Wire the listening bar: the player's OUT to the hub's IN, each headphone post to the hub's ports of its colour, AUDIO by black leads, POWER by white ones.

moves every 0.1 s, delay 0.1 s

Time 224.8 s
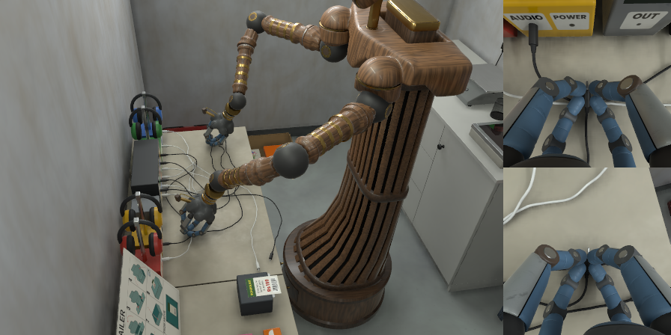C540 R450842714450586506569535563010t500486678i514500677m501515678r485499677e510715786 L436842561450587493430465562015t500517678i515500677m502483677r482501678e530713512

hold
hold
hold
hold
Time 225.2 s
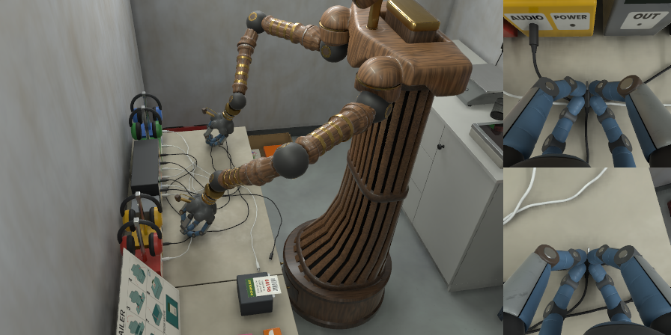C540 R450842714450586506569535563010t500486678i514500677m501515678r485498677e510715786 L436842561450587493430465562015t500517678i515500677m502483677r482501678e530713512

L502500500
Rt500497500i502500500m499501499r499502500 Lt500502500i502500500m498500500r500499500
R501500500t500492501i508500501m499506501r493502501 Lt500506501i507500501m498495501r495499501
R500499500t500489501i512500502m499510501r489501501 L501499500500500501500t500509501i510500501m498491501r492499501
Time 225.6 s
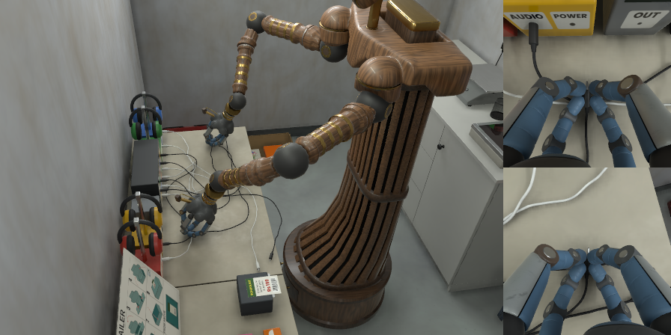C540 R450842714450586506569535563011t500485678i514500677m501516677r485499677e510715786 L436843561450587493430465562016t500518678i516500677m502482677r482501678e530714512

R500498500500500501500t500491501i511500502m499510502r490500502 L501497500500500502500i509500502m499492501r492499501
R502496500500500503500r493500501 L503496499500500503500
R512495498501499508500 L511496499499501508500
R520496496502498512500m500501500 L520496499498501512500
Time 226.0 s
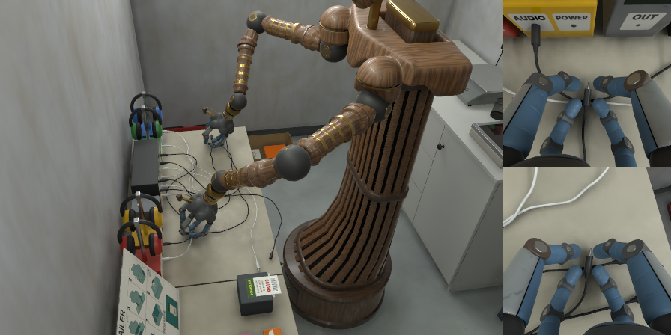C540 R450841714447585506568538563033t500474679i526500679m500526679r474500679e511716787 L437841561447585493431462562033t500526679i526500679m500474679r474500679e532714510

R519498495501498515500 L519497499498501515500
R513500497501498515500 L512500501498501515500
R506502499501498509500 L506502502499501509500
R502501499500499503500
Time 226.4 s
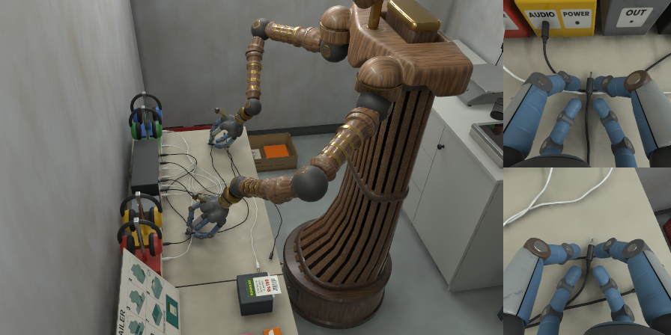C540 R456840712432573506557548566033t500474679i527500679m500527679r473500679e515727791 L443841561432573492441451564033t500526679i526500679m500473679r473500679e544727501

hold
hold
hold
hold
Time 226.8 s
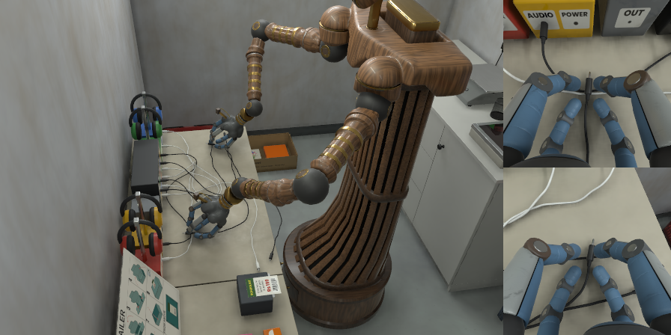C540 R456841712431572506557549566033t500474679i527500679m500527679r473500679e516728791 L443841561431572492442451564033t500526679i526500679m500473679r473500679e546729500

hold
R501499499
hold
L501499500
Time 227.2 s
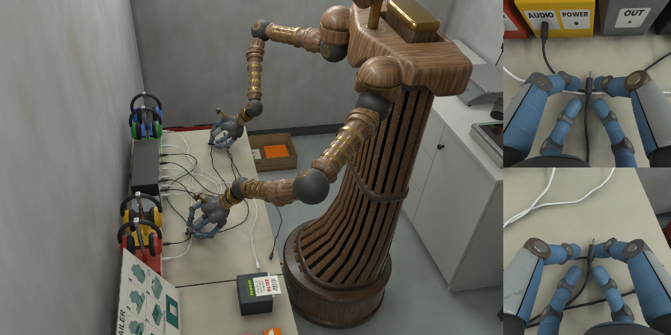C540 R456840712431572506556549566033t500474679i527500679m500527679r473500679e516728791 L443841561431572492442451564033t500526679i526500679m500473679r473500679e546729500

hold
hold
R496502502500508500500t500505500i495500500m500495500r505500500 L496501501500505501500t500496500i495500500m500505500r505500500
R492504503500515500500 L492503501499510501500
R495506501500513500500t500505500i495500500m500495500r505500500 L495506500499507500500t500496500i494500500m500505500r506500500
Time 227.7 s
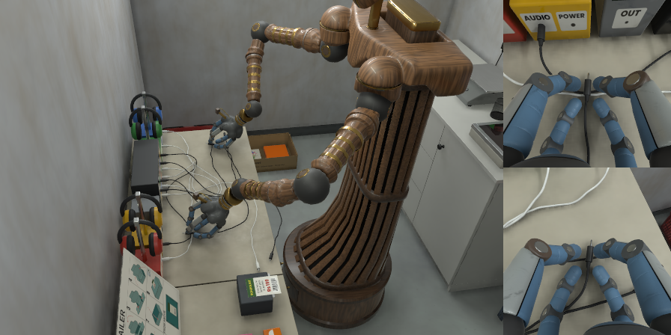C540 R455841712431572511562549561029t500476679i525500679m500525679r475500679e515730790 L442841561430571496445451567030t500525679i524500679m500475679r475500679e546729500

R499507501501508500500t500505500i494500500m500494500r505500500 L499507500t500496500i494500500m500505500r506500500
R502506500t500505500i495500500m500494500r505500500 L503505501t500496500i494500500m500505500r506500500
R503503500t500505500i494500500m500494500r505500500 L504503501t500496500i494500499m499504500r505499500
R503502500t500505500i494500500m499495500r504501500 L503503501t500496500i494500499m498504500r505499500
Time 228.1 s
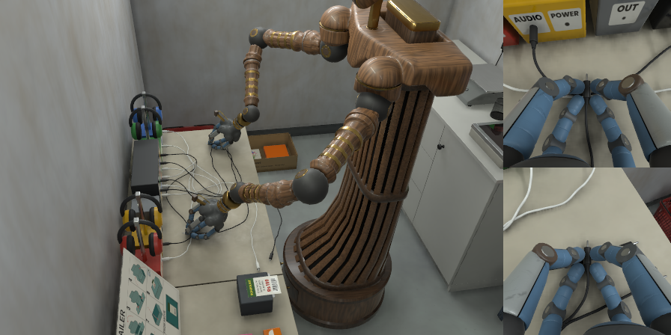C540 R454844713433572518568549555017t500482679i519500679m501519679r481499679e513736786 L441844561430572498448451570019t500520679i518500680m502482678r482501679e545729501

R502502500t500505500i494500500m499495500r504501501 L502502501t500496500m498504501r505499500
R502502500t500501500i498500499m499498499r501501500 L502502500t500495500i497500500m498498501r499499500
Rt500505498i492500496m498492496r507502497 L502502500t500495500
Rt500508495i487500492m498487492r512502493 Lt500498498i495500497m497504498r506498497
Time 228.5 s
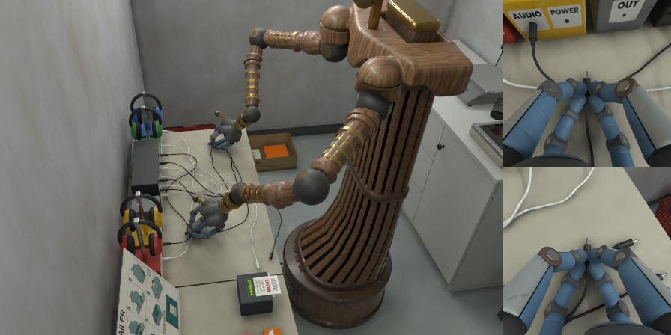C540 R455844713433572518568549555008t500486679i514500679m502514679r486497679e513737786 L441844561430571498448451570009t500514679i513500679m503486678r486502679e545730501

R501499500t500511494i484500491m498484491r515503492 L502500501t500495496i490500494m497510496r511498495
R501493500 L502494501t500492495i485500491m497515493r517498492
R500487499500499501500 L502487500i485500491m497515492
R499479495500492501500t500505497i492500495m497487493r511503493e501481507 L503478495500497500500t500493496i487500493
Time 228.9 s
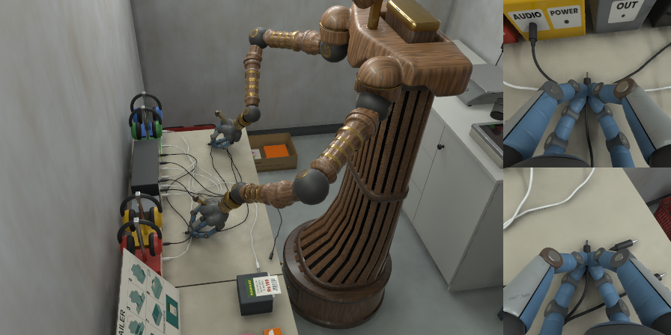C540 R455843713433572518567549556001t500491677i508500676m503512678r488497678e513736786 L442843561430572498448451570004t500512677i510500677m503488678r488503678e546730501

R499475491500486500500t500504498i494500497m497489495r509503495e502472509 L503474490500494500500t500493496
R500482494500490500500i492500496m498488494r510503495e501478506 L503482493500495500500
R501493498t500506496i490500494m498486492r512503493
Rt500506497i491500495m498487493r511503494 Lr516498491
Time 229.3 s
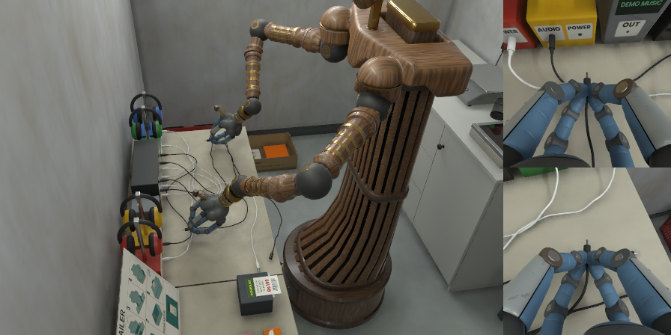C540 R454835710431572509559549564004t500489678i510500677m502513679r487497679e514727789 L442835558430572494444451567005t500512677i510500677m503488678r488502679e547723499

Rt500503499i496500498m498492496r506503497 L500500500
Rt500504498i494500497m498491495r508503496
Rt500503499i496500498m498492496r507503497
R501499501
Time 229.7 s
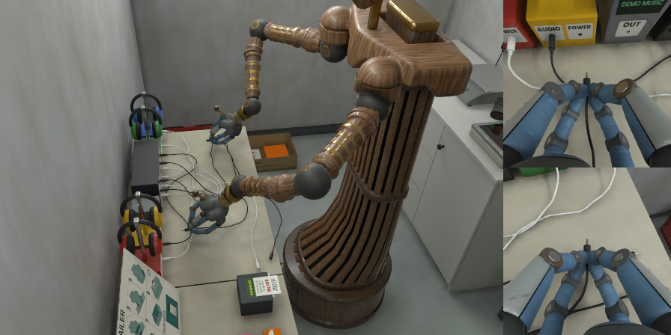C540 R454835710431572509559549564004t500489678i510500677m502513679r486498679e514727789 L442835558431572494443451566005t500512677i509500677m503488678r488503679e546723499

Rr506502497
Ri496500499
Rt500502499i497500499m498493497
hold
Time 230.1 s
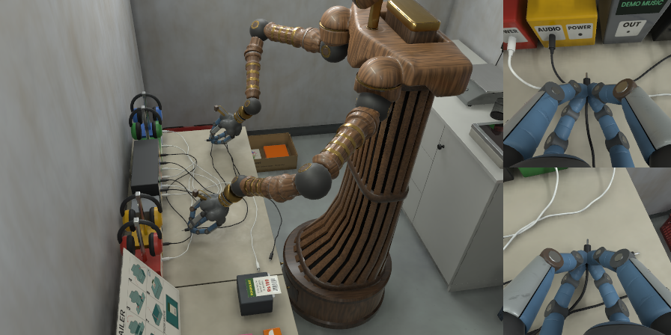C540 R454835710431572509559549564005t500489679i510500678m501514680r486498679e514727789 L442835558431572494444451566005t500512677i509500677m503488678r488503679e546723499

hold
Rt500499500i501500501m499498499r502502500
Rm498498498r503503499
R497490492500499500500m498497498r504503499 L505493495500500501500
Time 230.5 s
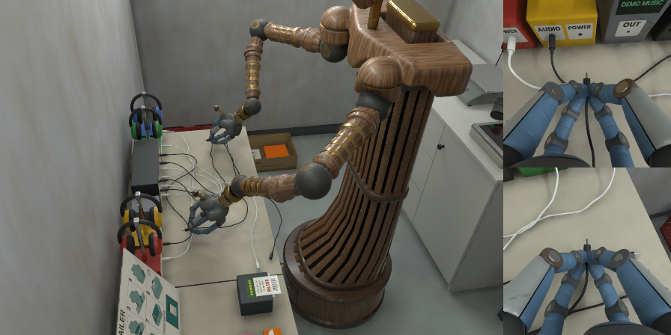C540 R454835710431572509559549564007t500488679i511500679m501514680r485498680e514727789 L442835558431572494444451566005t500512677i509500677m503488678r488503679e546723499

R492477479500497501500t500501500 L510485487500499502500
R489468470500496503500m498495498r505503498 L513480480500499502500
R489466468500496503500m497495497 L514479479500499502500e523489486
R489467468500497502500m497494497r506503497 L513479479500499503500e523489487
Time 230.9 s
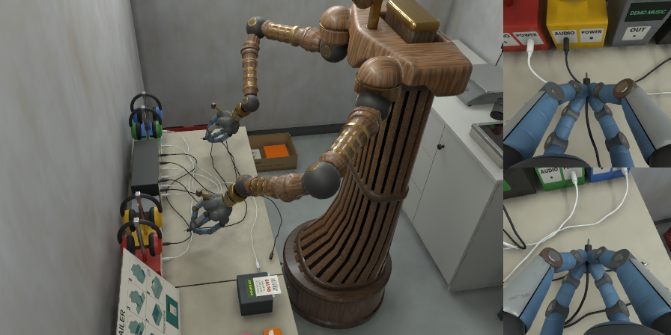C540 R450825700429570506555551566008t500487680i512500680m501515680r486499680e510722786 L446829552429570493444450566005t500512677i509500677m503488678r488503679e552719495

R489468468500497502500r506504497 L512481478500499503500e522487488
R488470466500496503500m497493496 L511483476500500503500e522488490
R489473464499496503500r507504496 L509486474499500502500e523491490
R489476462499496503500m496492496 L507490472499499502500e520496492
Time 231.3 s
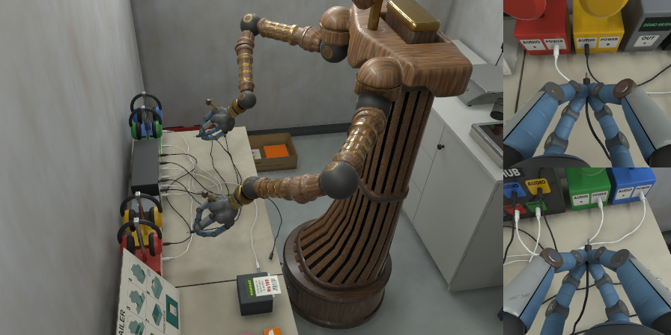C540 R444812686426568502550552569008t500487680i512500680m501515680r486499680e502715777 L451821542426567492445448565005t500512677i509500677m503488678r488503679e563714489

R490481460500496503500m496491496r507504496 L504495470500499503500
R491488458500496503500r508504496 L500500469500499503500
R493495456500496503500r508505496 L498505470500499502500
R493502456500496503500m495491495 L495508472499499503500
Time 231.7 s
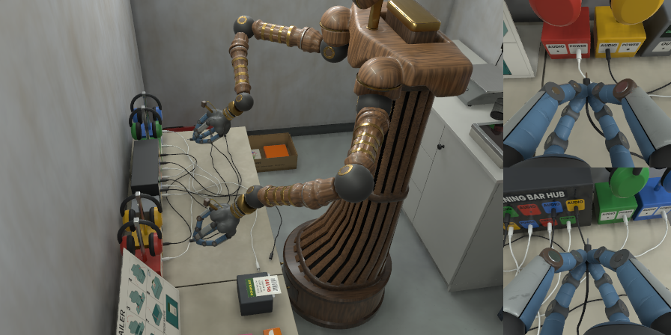C540 R439805667424565498544554572007t500487680i512500680m501514680r486499680e494713765 L451820528424565491446446565005t500512677i509500677m503488678r488503679e572713485

R492508456500496503500m495490494r509505495 L492510474499499503500
R489511458499496503500 L491513476500499502500
R485512461499496503500m495490494r510506495 L489514478500499502500
R478515467499496502500m494489494 L485515482499499503500
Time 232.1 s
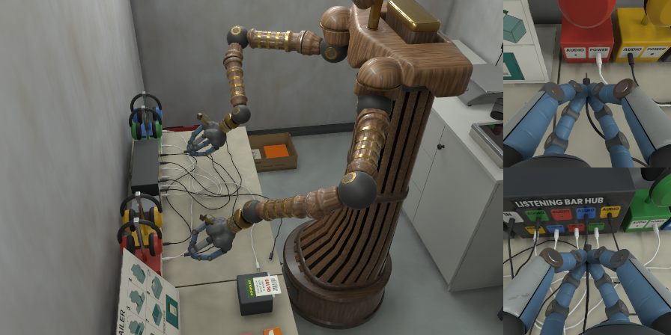C540 R435808650422562494538555574007t500487680i512500680m501514680r487499680e487719748 L448825518422562490447445564005t500512677i509500677m503488678r488503679e576718484

R472517473499496502500 L482516485499499503500
R468521479499497503500 L480517490499499503500
R468525483500497502500m494488494r510507494 L478517494
R477520490r511507494 L483512498e486520508
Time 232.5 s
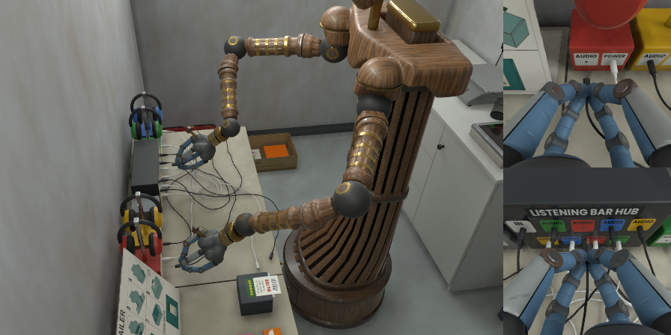C540 R421817635420559490532557576007t500487680i512500680m501514680r487499680e484726736 L438834510420559488448443564005t500512677i509500677m503487678r488503679e573728486

R491509497 L493504500e494512504
R500500502499499501500m493487493 Le496504502
Rr512508493
hold
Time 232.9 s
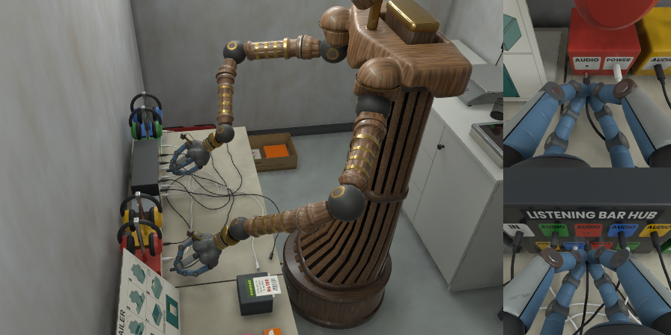C540 R416821633420559488531557576006t500487680i512500680m501513680r487499680e484729732 L435836510420559488449443564005t500512677i509500677m503487678r488503679e571733488

Rm493486492
hold
Rm492486492
R501499501r513509492
